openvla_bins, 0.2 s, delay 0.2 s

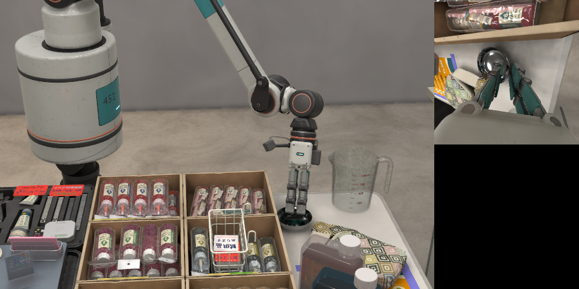R 197 150 1602, -9 99 5, 20 -3 98, 20. Camera 905, -1 -89 -46

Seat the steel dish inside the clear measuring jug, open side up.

128 129 128 128 128 128 0
